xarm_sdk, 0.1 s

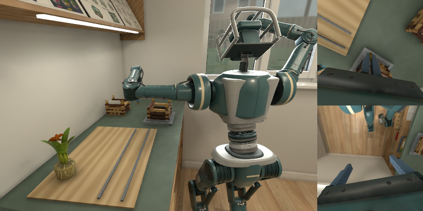R 302 -183 457, 0 0 -100, 0 100 0, 110. L 409 508 175, 0 1 -100, 100 5 0, 5. Base. Camera -757 493 550, 94 -10 -34, -12 -99 -2
right.set_servo_cartesian([301.6, -182.6, 457.5, -179.9, 0.0, -180.0])
right.set_gripper_position(850)
left.set_servo_cartesian([409.1, 508.4, 175.1, 179.8, -0.3, 92.6])
left.set_gripper_position(37)
base.move(0.0, 0.0, 0.0)

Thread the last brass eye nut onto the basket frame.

right.set_servo_cartesian([301.7, -182.6, 457.5, -180.0, 0.0, -180.0])
left.set_servo_cartesian([420.5, 459.3, 179.1, 179.8, -0.3, 118.5])
left.set_gripper_position(0)
base.move(0.2, 0.0, 0.0)
